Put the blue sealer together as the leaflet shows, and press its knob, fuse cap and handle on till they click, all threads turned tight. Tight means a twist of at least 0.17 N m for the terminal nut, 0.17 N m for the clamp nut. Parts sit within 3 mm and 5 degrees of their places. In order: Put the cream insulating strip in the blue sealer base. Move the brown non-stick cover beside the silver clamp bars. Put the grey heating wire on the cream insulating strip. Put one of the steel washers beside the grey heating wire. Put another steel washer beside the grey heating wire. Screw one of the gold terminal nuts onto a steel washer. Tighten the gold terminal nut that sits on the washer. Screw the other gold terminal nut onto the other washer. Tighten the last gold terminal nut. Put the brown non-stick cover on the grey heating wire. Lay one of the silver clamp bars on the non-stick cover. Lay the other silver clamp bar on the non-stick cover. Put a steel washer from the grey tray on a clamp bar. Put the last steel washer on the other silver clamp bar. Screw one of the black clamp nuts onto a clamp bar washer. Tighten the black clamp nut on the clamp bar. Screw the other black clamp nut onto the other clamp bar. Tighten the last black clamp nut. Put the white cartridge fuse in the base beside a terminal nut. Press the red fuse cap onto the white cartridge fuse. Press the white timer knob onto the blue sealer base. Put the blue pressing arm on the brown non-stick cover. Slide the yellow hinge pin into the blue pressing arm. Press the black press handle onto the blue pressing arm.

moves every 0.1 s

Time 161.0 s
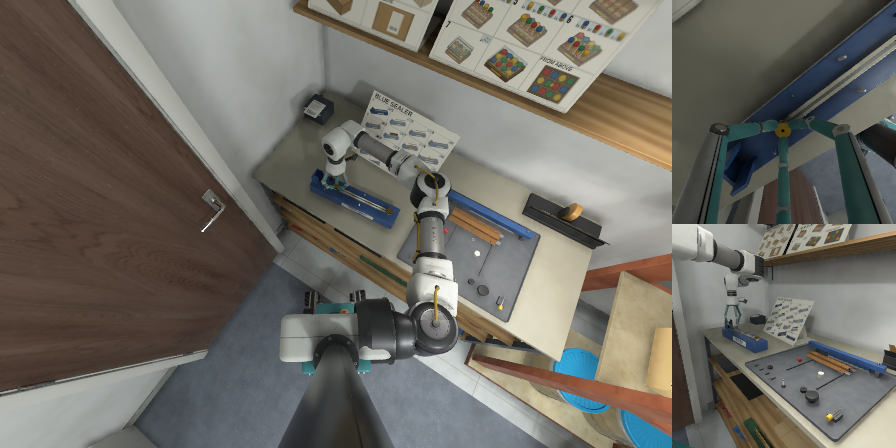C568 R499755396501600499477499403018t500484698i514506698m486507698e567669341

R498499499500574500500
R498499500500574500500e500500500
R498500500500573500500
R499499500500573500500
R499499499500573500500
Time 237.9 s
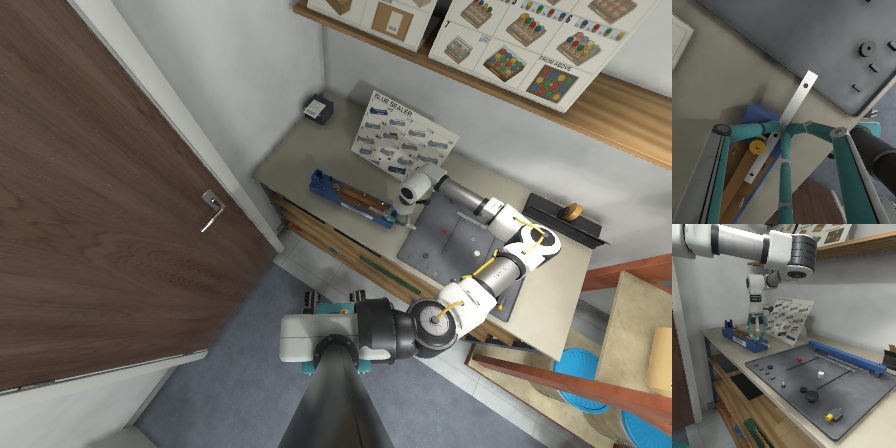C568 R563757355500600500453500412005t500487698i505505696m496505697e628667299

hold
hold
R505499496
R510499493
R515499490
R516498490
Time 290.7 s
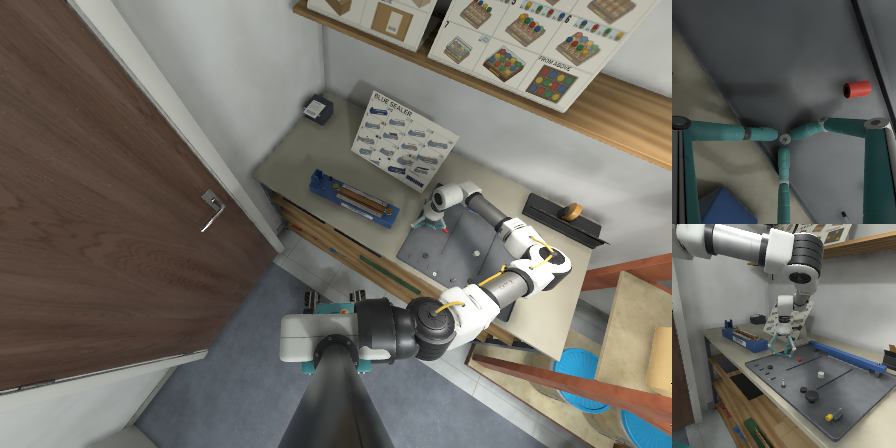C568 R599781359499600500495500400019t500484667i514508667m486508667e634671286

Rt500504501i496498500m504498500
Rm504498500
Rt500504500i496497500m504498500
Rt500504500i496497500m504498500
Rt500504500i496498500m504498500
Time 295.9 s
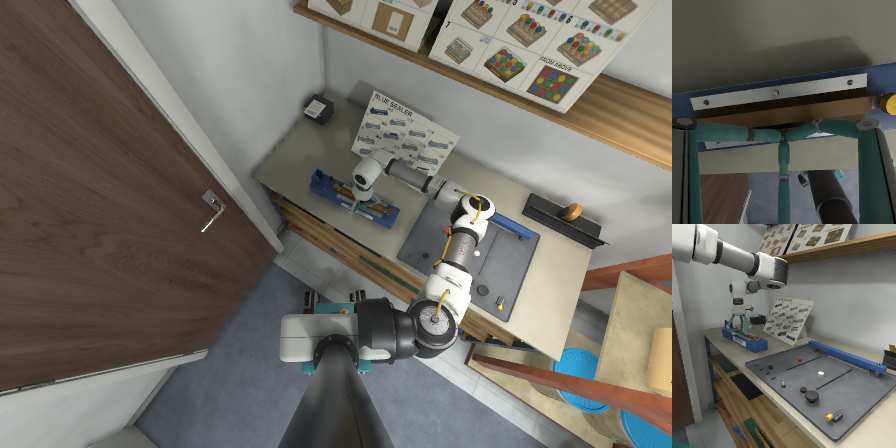C568 R525765374499600501540501408008t500489667i509504668m492505668e599676326

R499503498
hold
hold
R499499499
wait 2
Rt500504498i495497497m505497497
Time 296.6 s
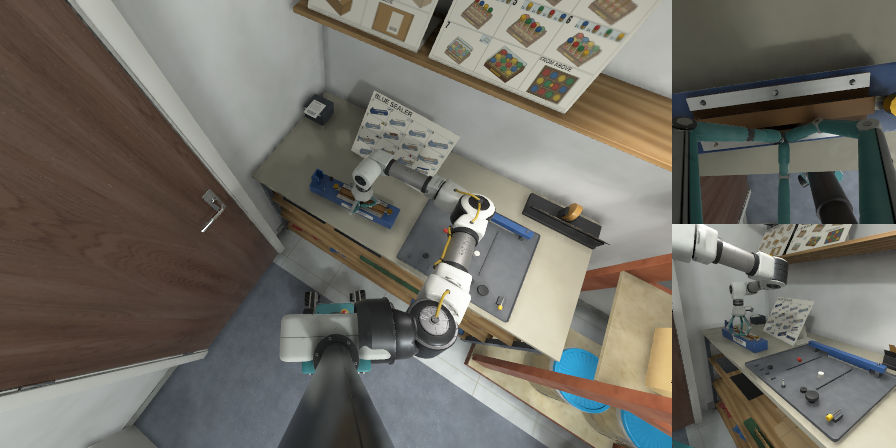C568 R525766373499600501540501408008t500489667i509504668m492505668e599676326

Rt500499500i499500500m501500500
Ri501500500m499500500
Rt500498500i502501500m498501500
Rt500497500i503502500m497502500
Rt500497500i503502500m497502500
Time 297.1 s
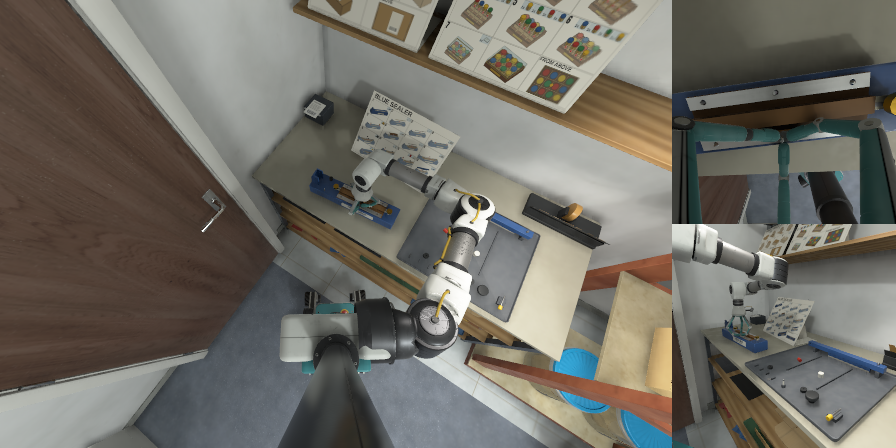C568 R525766373499600501540501408012t500486667i510505667m490506668e599676326

Rt500498500i503502500m497502500
Ri503502500
R499493499i502501500
R499483499
R499479499i501501500m499501500
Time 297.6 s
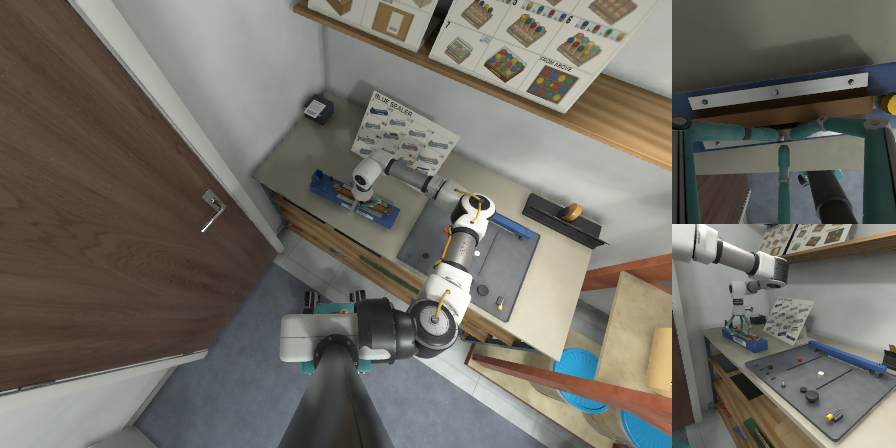C568 R525764373499600501540501409018t500484667i514507667m487508668e599675326

R500484499
Rt500499501
hold
hold
R499484499
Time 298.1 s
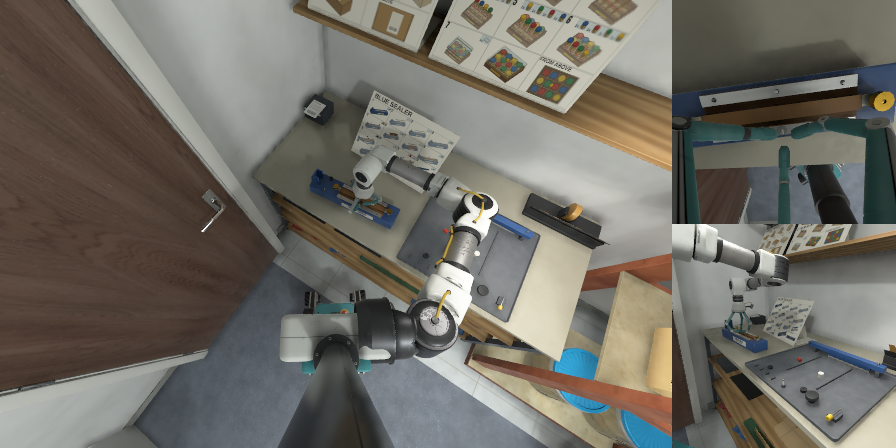C568 R525760373499600501540501408020t500484667i515508667m486508668e600673326

R499472499
R499473499
R499485499
hold
hold
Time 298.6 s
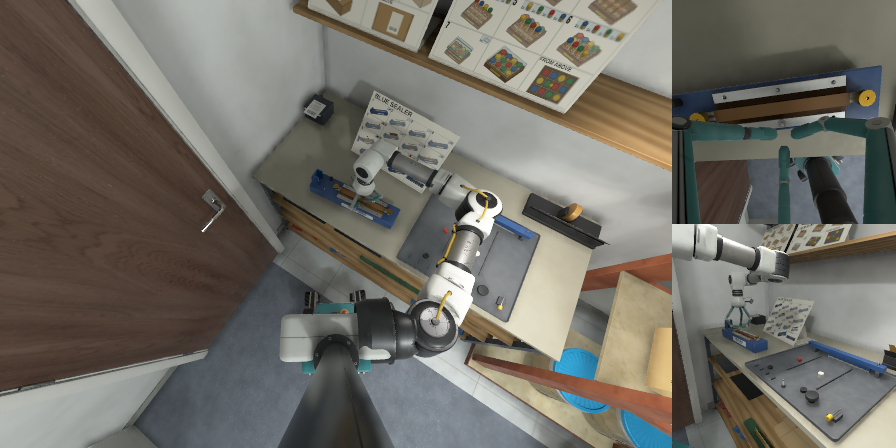C568 R525753373499600501540501408020t500484667i515508667m486509668e600670327

hold
Rt500501501i499500501
Rt500511509i496499509m503498509
Rt500535519i490498529m508494529
Rt500557518i486498538m511492539
Rt500570501i491501531m506495531
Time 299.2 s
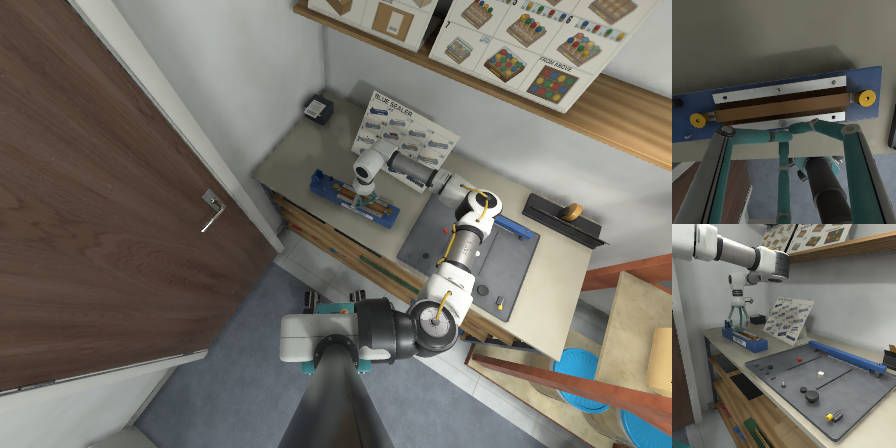C568 R525753374499600501540501408016t500519689i509509699m490505699e600670327

Rt500557487i488497513m510494512
Rm508495502
Rt500510494
Rt500494504i492494495m508497496
Rt500471516i500496480m503501480
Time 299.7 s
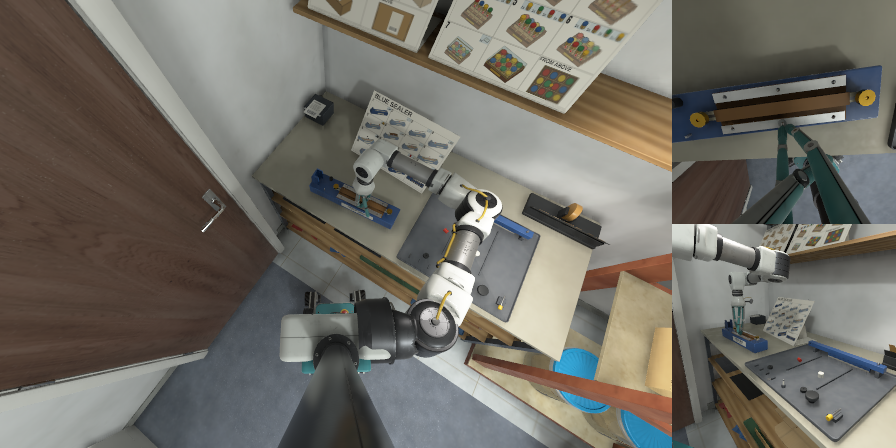C568 R525753373499600500540501409044t500573678i500507712m494499712e600670327

Rt500444523i508498454m497505454
Rt500442516i515502443m489512443
Ri513501460m487512463
Rt500475505i504504481
Rt500490501i504502494m496504494
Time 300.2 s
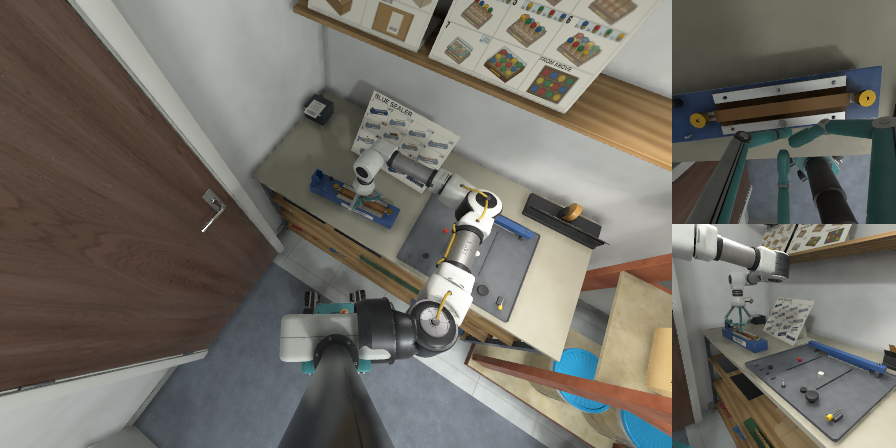C568 R525753374499600501540501408010t500507699i512507652m489506652e600670327

Rt500493500i502501494m498502494
R500498497500499500500
R507494491500493500500
R516491482500485500500
R531494469500472500500
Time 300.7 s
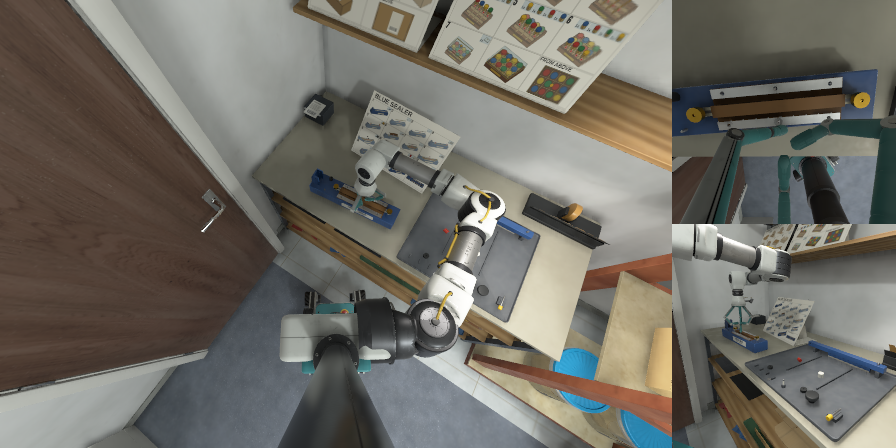C569 R527752371499600501547501412008t500500699i514508646m487508646e603669325

R543501457500462500500
R551506449500455499500
R553508446500452499500
R553508446500451500500
R553508446499451500500
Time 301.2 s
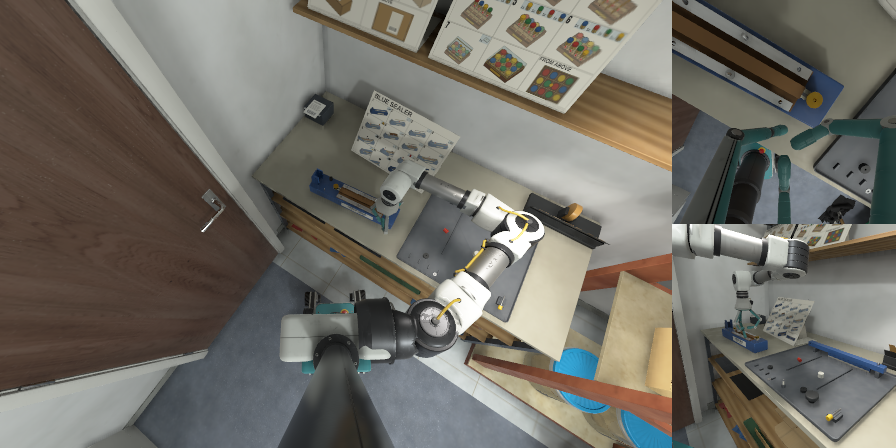C568 R548754351499600501590501457008t500500699i514508646m487508646e623667306

R553508446499451500500
R553508446499451499500
R553509446500451499500
R553508446500451499500
R553508447500451499500
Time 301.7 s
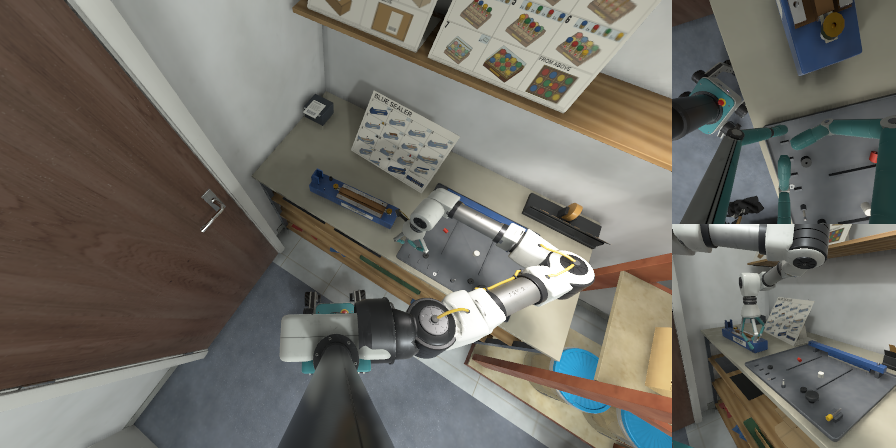C568 R569758331499600501598501521008t500500699i514508646m487508646e639661276

R553508446499451499500
R552508447499451500500
R552508447500452500500e504476418
R550508449500454500500
R545508454500458500500
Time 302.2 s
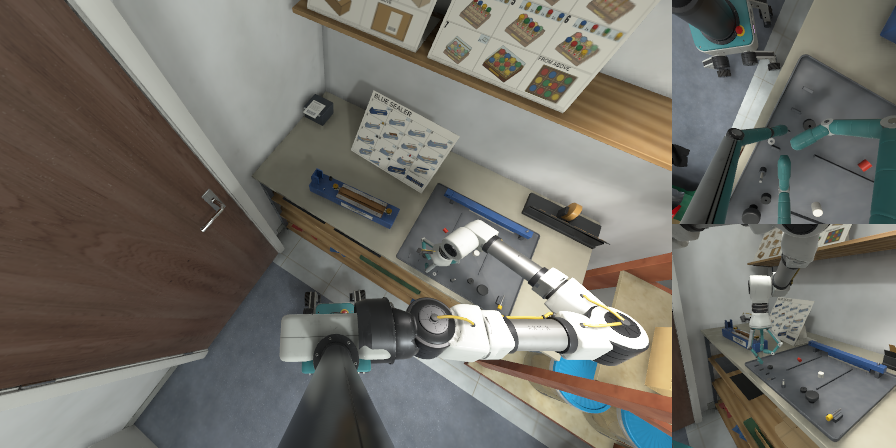C568 R594762306499600501554500584008t500500699i514508646m487508646e642652242

R533510465500468499500
R521512478500479499500
R510511489500489499500
R504508496
R500504499
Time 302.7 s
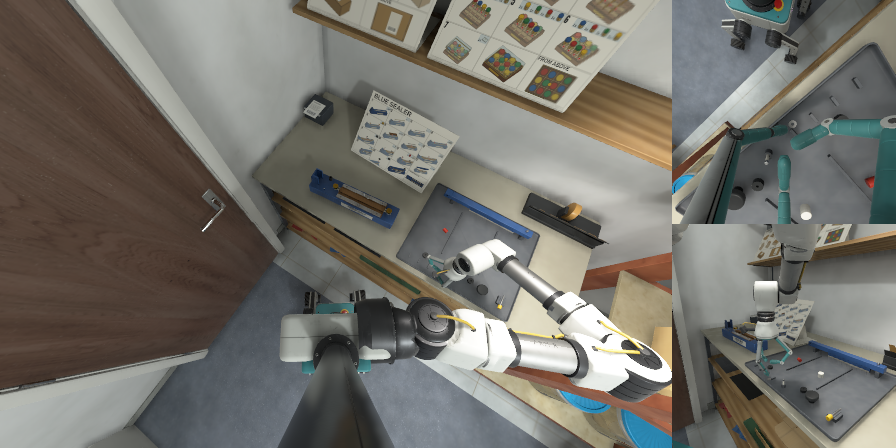C568 R604767297500600500525500597008t500500699i514508646m487508646e641647231

R499501499
hold
hold
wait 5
R498499501
hold
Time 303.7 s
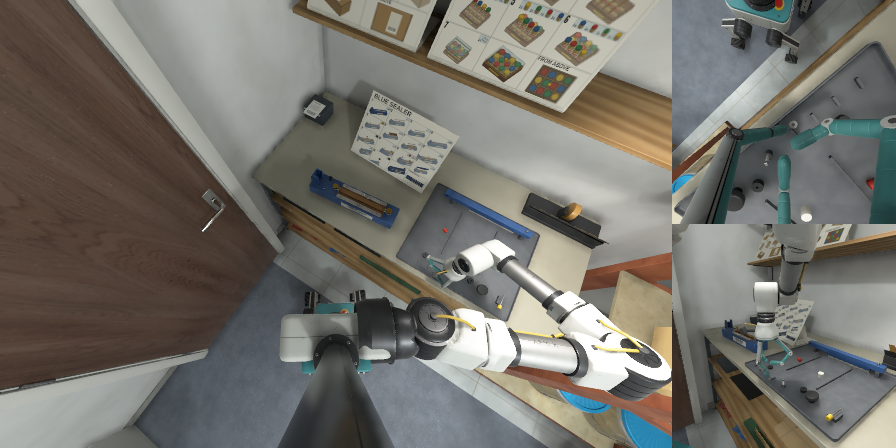C568 R603767297500600500525500597008t500500699i514508646m487508646e641647231

hold
hold
hold
R499508499
R498516499
R498518501
